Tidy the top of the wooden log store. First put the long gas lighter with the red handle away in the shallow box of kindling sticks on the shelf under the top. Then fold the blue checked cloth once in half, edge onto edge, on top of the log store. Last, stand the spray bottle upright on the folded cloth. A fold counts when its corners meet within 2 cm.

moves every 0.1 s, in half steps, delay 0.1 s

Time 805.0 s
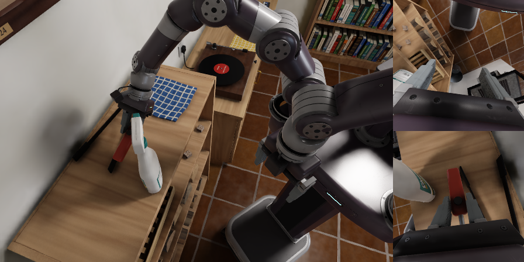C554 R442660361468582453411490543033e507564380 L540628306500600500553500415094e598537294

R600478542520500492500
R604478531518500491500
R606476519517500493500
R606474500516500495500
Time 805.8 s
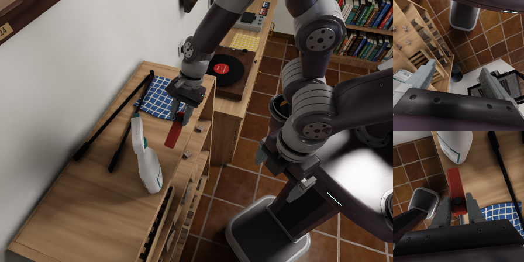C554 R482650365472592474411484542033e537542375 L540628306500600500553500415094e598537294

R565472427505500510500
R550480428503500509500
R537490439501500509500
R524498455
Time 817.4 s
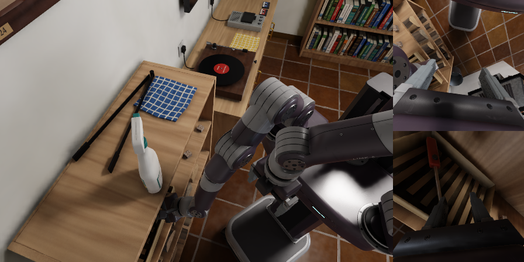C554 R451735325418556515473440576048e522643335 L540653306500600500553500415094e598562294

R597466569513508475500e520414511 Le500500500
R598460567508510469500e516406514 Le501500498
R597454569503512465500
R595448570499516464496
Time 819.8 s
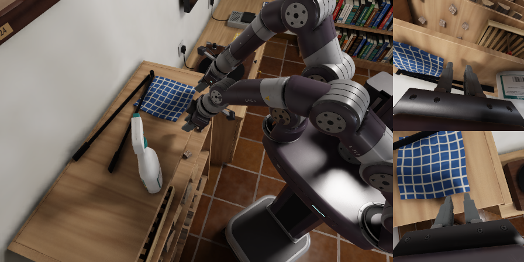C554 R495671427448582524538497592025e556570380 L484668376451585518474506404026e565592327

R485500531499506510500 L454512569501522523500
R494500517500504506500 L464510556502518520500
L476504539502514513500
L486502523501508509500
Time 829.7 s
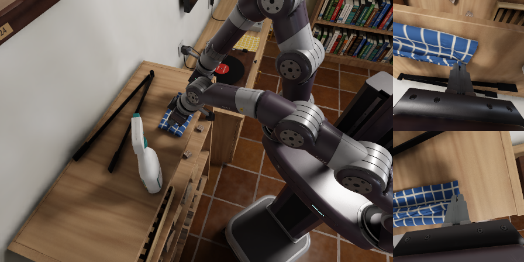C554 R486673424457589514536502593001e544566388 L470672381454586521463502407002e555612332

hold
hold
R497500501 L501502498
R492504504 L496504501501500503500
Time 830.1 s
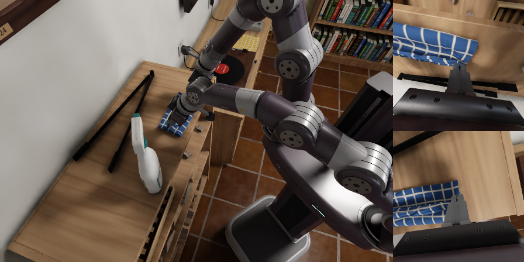C554 R486673424458590514536502593001e543566389 L470672381454586521463502407002e554613332

R489508507503502499500 L491508503505500504500
R485512508 L488512504506500506500
R483514507501502496500 L486514504506498506500
R483512507 L486512504504498506500
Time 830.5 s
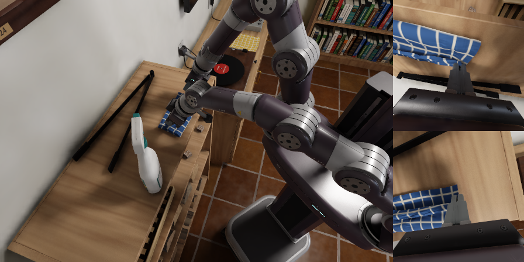C554 R483675426459590515537501593001e540567390 L468675383452584523463504407002e554615332

R487508506 L489510502504500506500
R492504506503502499500 L493506502503500505500
hold
R502496501502500501521 L503496499499500502520
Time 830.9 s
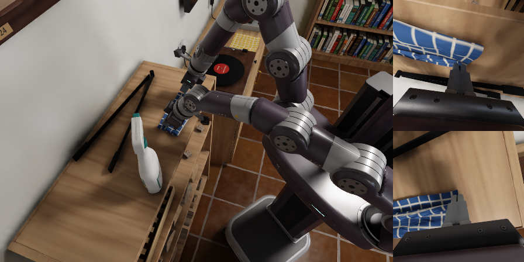C554 R480677427461591516538500593001e536569393 L465677384449582525463505407002e553618332

L503494497500500500500
R503494499
L505496497
R503496499 L505496497
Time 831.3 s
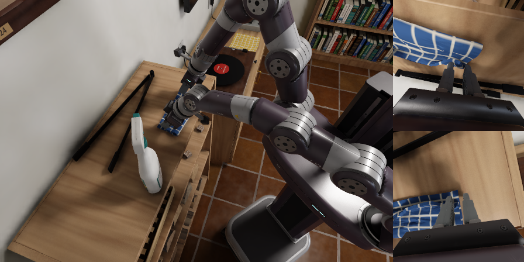C554 R480677427460590516538500593022e536569392 L465676383449582525463505407022e552618332

R503496499 L504494499
R503492499 L503492499
R503484499 L503486499
R503474497 L505474497
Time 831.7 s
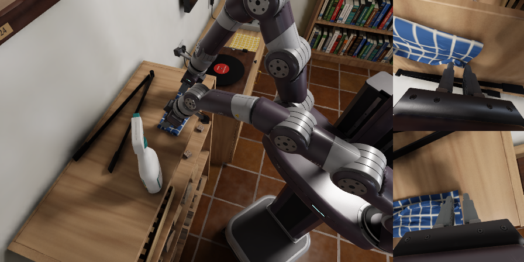C554 R480676427460590516538500593022e537568392 L465675384449582525463505407022e553618332

R508454494 L510452495
R513438492 L515436492
R520438492 L520436490
R519452494 L520450492
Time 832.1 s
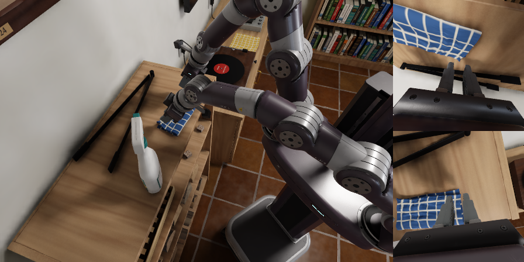C554 R482666426460590517538499593022e542565388 L467665383449582525463505407022e554612331

R512472496 L512472496
L505490497
hold
R500500500
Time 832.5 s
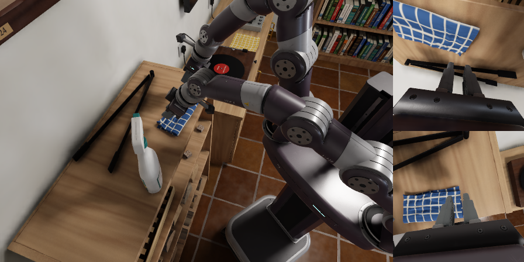C554 R483661426461590516538499593022e547562384 L469660382449582525463505407022e556607330

R503500499 L503500499
R501506498 L497508501503500503500
R496518499500500500503 L490518505504502508500
R487536500 L479534512504502512500
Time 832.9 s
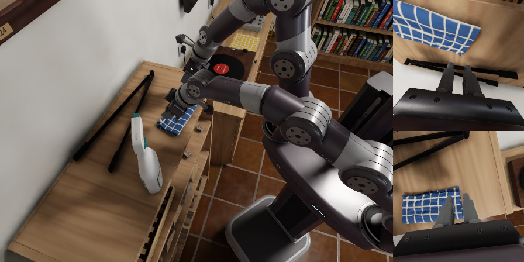C554 R483662426461590516538499593023e547563385 L468662383448581526463506407022e556607330

R480548502 L469544517506504515503
R478552501 L466550518507504517500
R483550501 L468550514507504517500
R492542499 L480544510506504513500
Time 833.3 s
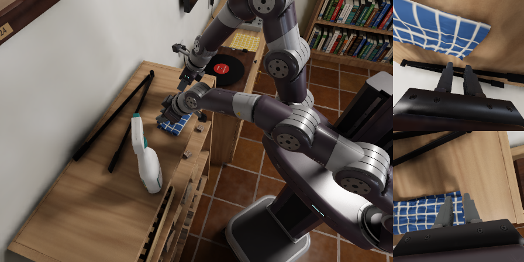C554 R479673426461591516538500593025e539566390 L461671386441575530460505409025e553615331

R499532497 L490536505504502508500
R503522499 L497522501
R504512499500500500500 L503514499
R504504499
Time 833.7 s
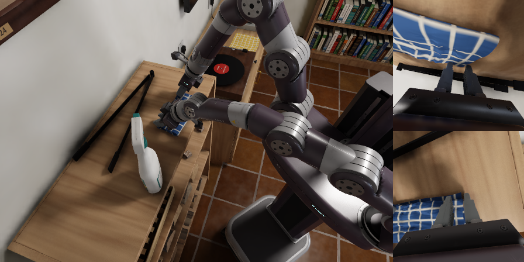C554 R478680426461591516537500593025e533570393 L458678388438571532458505409025e552622332

R503500499 L505502497
hold
R503498499500500500491 L503498499502500501490
L503498499
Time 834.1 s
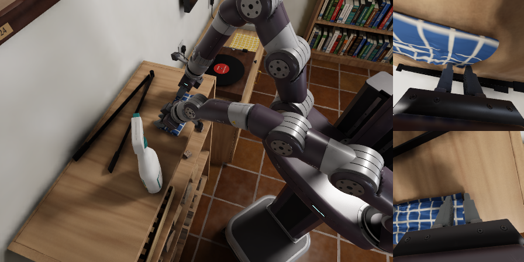C554 R478680426461591516537500593022e533571393 L458679387438571532458505409025e552622332

L504498499500500500500
R501498498
hold
hold
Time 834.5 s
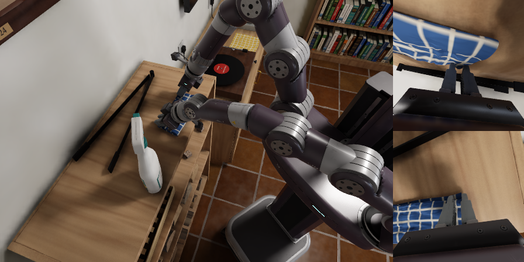C554 R477680426461591516537500593016e533571393 L458679388438571533458505409015e552623332

L503498497
hold
hold
hold
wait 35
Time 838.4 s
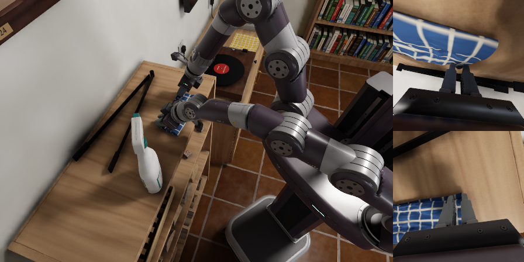C554 R477680426461591516537500593016e533571393 L458679388438571533458505409015e552622332

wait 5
R503498499499500502492 L503498499500500500492
hold
R503498497500500500500 L504498499
L504500499500500500503
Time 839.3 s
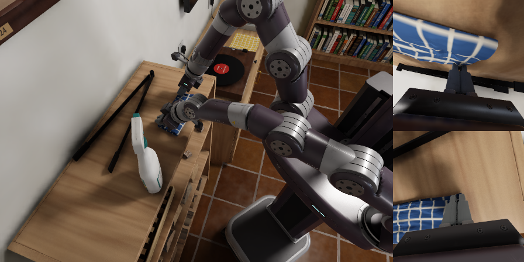C554 R477680426460590516537500593006e533571393 L458679388438571533458505409005e551623332

hold
hold
R503500499500500500495 L503498497499500502495
hold
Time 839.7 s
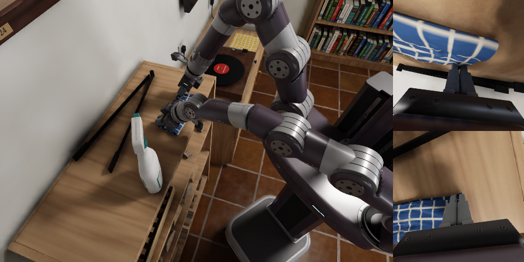C554 R477680426461591516537500593005e533571393 L458679388438571533458505409007e552623332

L504498499500500500500
hold
hold
R503498499
hold
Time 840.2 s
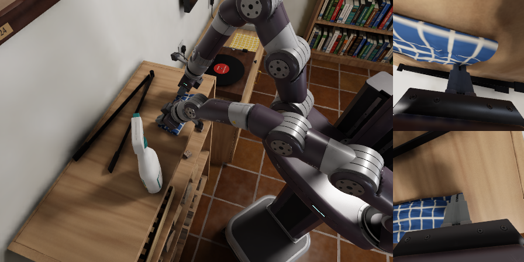C554 R477680426461591516537500593003e533571393 L458679388438571533458505409002e552623332

hold
R501496498 L503496499
R501492498 L503494497
R496490499 L502490494
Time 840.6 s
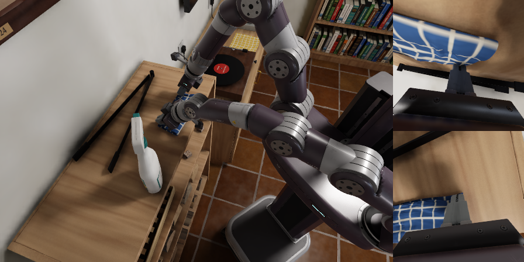C554 R477680426461591516537500593003e533571393 L458679388438571533458505409002e552623332

R490488499 L501488492
R486492497 L502490488
R484496499 L500494487
R488500498 L501498490
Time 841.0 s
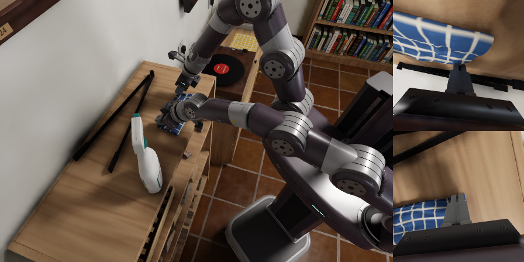C554 R475678425461591516537500593003e532570393 L458677387438571533458505409002e552621332

R494500500 L503500492
R498498499 L504500495
hold
hold
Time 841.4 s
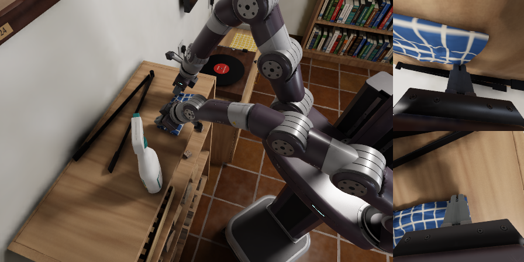C554 R473679425461591516537500593003e531571393 L458677386438571533458505409002e551620331

hold
R504498499502500501510 L503498497500500500510
hold
R503498499500500500500
hold
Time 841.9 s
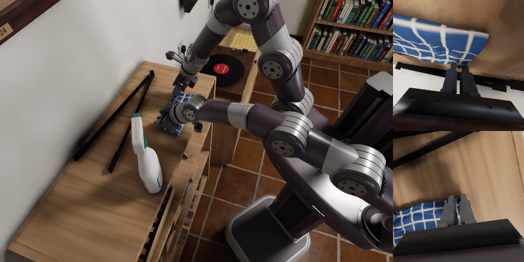C554 R473679425461591516537499593013e531571393 L458678385438571533458505409012e551620331

R503498499500500500515 L504496499500500500515
hold
hold
hold
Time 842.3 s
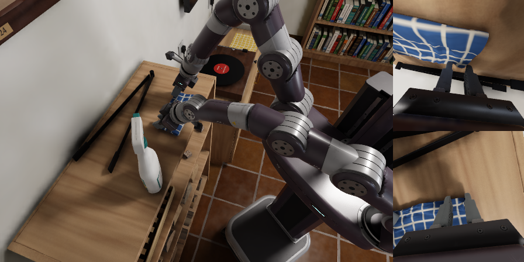C554 R473679425461591516537500593028e531571393 L458677385438571533458505409027e551620331

R503496499 L503496499
R503494499 L503494499
R503490499 L504490499
R504486499 L505486497
R504478499 L505476497
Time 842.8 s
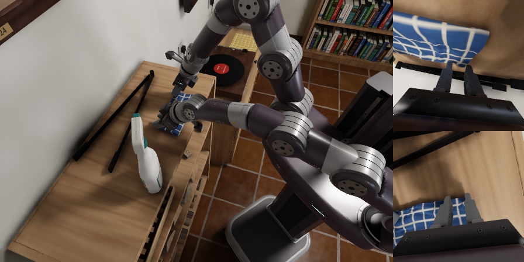C554 R473678425461591516537500593028e531570392 L458677386438571533458505409027e551620331

R505466497 L508462496499500497500
R508452496 L512450496496500492500
R512442496 L520446492494502487500
R512444496 L522450491492502485500
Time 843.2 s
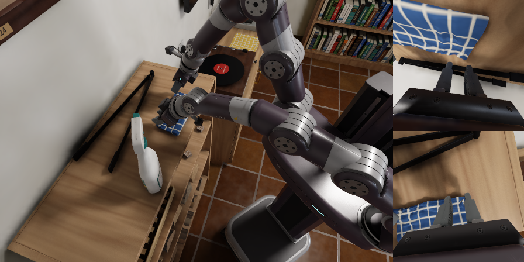C554 R473671425461591516537500593028e536568390 L459670385440573532458505409027e552617331

R510456495 L518460491492500487500
R508474496 L513478494495500490500
L508492496
hold
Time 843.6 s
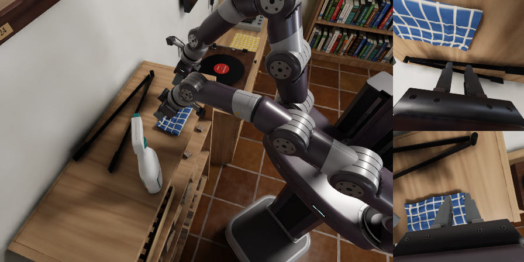C554 R475662424461591516537499593028e542564386 L462662384447580529458505409027e551619331

L505498497
hold
hold
hold
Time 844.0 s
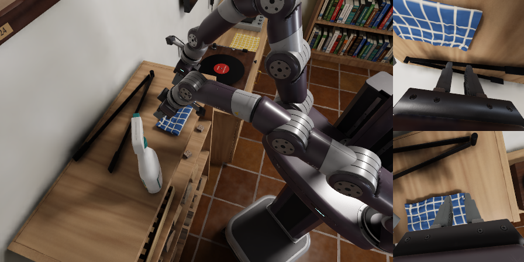C554 R475662424461591516537499593028e542564386 L462662384447580529458505409027e551619331

hold
hold
L507498498
hold
hold
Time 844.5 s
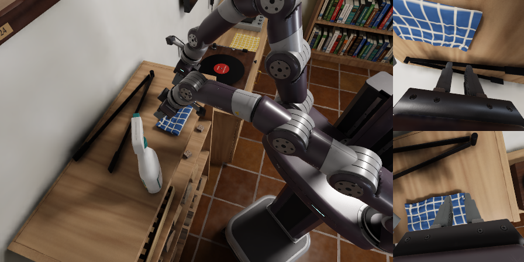C554 R475662424461591516537499593028e542564386 L462662384447580529458505409027e551618331

hold
R506496502 L504494493501498503500
R508494507499500502500 L507488485503498505503
R516494514 L513478475502496507500
R523492520 L518470464502496511503
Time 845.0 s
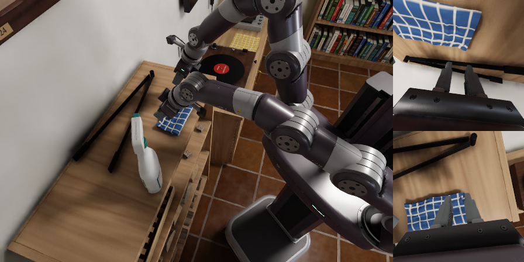C554 R476662425461591516537500593028e542564386 L462661383446579529459505409030e553613330

R530490529 L525464451506494515500
R535488535 L529460440509494518503
R538488538 L529460432508496520500
R539488541 L529466427508500520503
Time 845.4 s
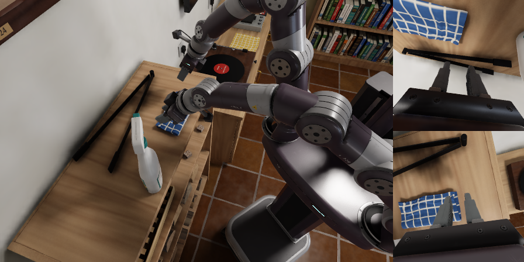C554 R481661431460590516537500593028e545564388 L466654374437572530462505408036e561594323

R539488541 L529470427508502520500
R539490541 L527472427508502520503
R539490541 L523472425508504520500
R539490541 L520474422510506520503
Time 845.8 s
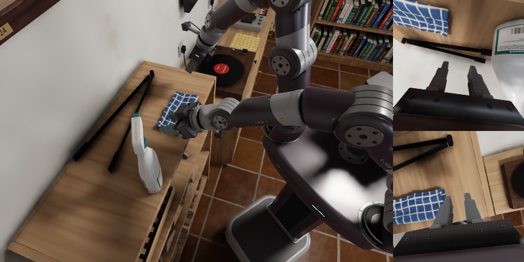C554 R489658440460590516537500593028e548563390 L472648359427559534460505408042e570581313

R537488540 L517474424510510520500
R536488537 L514474422511510523500
R532490532 L509474423511512523500
R525494525 L503474427511512523504
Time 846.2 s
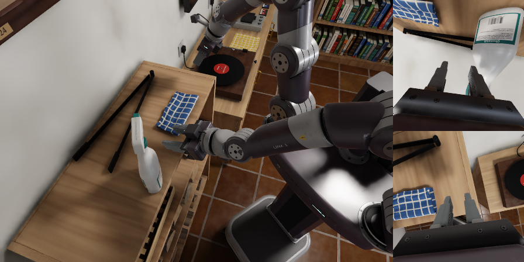C554 R496656448460590516537500593028e551563393 L476642343421544543454505411045e574575303

R518496516 L497474434512514521500
R511496510 L488474441510516520500
L482476447510516520500
L479476455510516520500
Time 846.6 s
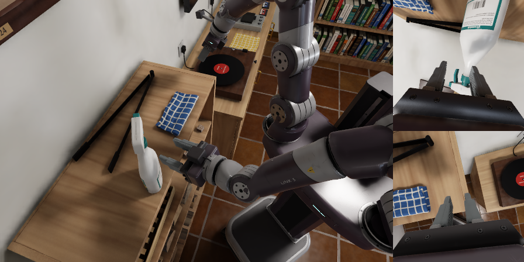C554 R500655453460590516537500593028e552564394 L476637330421528554445503417049e573575294

L480480466508514515500
L483484475506510513500
L489488484504506508500
L492490491503504505500
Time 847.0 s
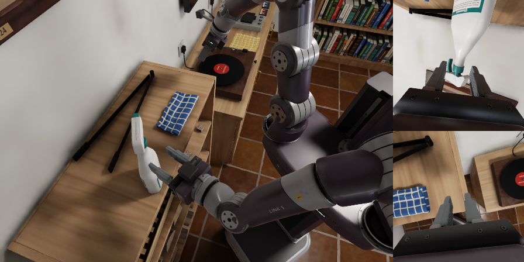C554 R500655453460590516537500593028e552564394 L471633322424516563436501423049e567579288

L497494495501502503500
hold
hold
hold
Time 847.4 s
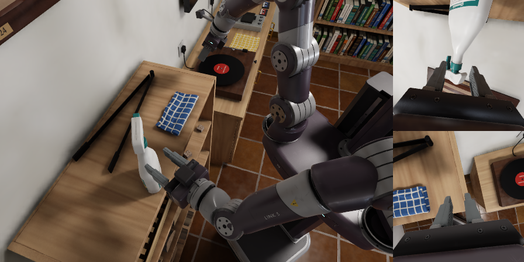C554 R500655453460590516537500593028e552564394 L470632321425514565435500424049e566580286

hold
L502498501
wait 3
L496498505
L490500511
L480504521
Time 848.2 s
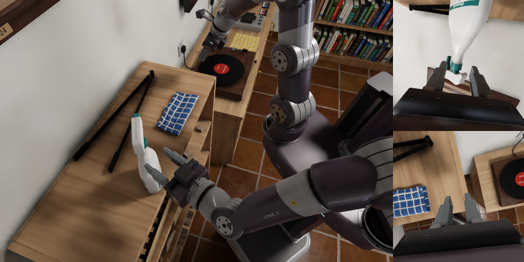C554 R500655453460590516537500593028e552564394 L470632322425514565435500424049e565580287

L471508528
L468508532
L468508532
L471506528
